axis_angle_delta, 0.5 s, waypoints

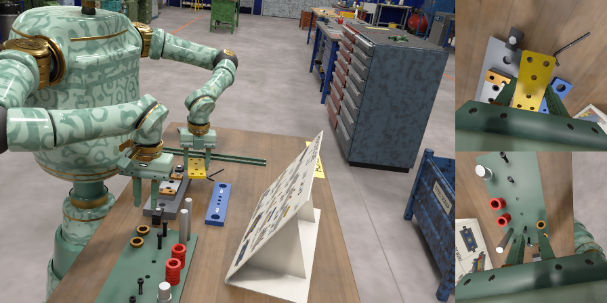R 382 -274 164, -1 -1 -100, -97 -24 1, 27. L 344 106 79, 0 0 -100, 89 45 0, 56. Base. Camera 786 -957 663, -28 87 -42, 94 34 9

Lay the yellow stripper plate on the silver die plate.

right position: 0.0 0.0 0.0; rotation: 0.98 -0.16 -0.09 0.1
left position: 0.5 -5.8 0.9; rotation: -0.03 -0.04 -1.00 11.7; gripper: 4.5
base: 0.0 0.0 0.0
